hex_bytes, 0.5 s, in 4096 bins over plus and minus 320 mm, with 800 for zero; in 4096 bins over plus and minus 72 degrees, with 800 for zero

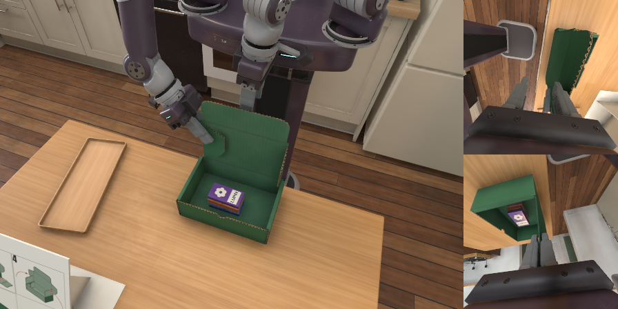R -50 572 519, 60 76 -24, 38 -1 93, 8. L 49 469 533, -6 100 2, -38 0 -93, 50. Base. Camera 741, 1 78 63, 100 -1 0

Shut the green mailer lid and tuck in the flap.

8038007FE800800800FFF71C8E28217FF8617FD790800800800
